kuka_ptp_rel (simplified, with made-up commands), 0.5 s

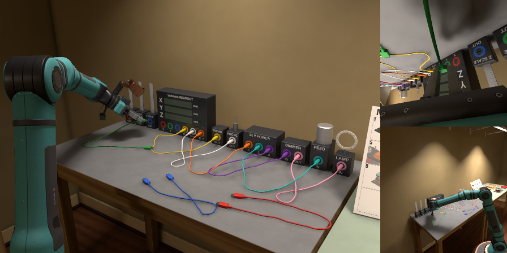R joints -57 14 97 -55 66 97, 612 550 86, 73 -24 -64, 31 95 -1, 16. Camera 23 -783 561, 50 80 -34, 84 -54 -3

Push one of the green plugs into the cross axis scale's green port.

PTP_REL {A1 0.40, A2 2.09, A3 -0.20, A4 0.81, A5 -23.18, A6 -18.07}
GRIP(0.0)
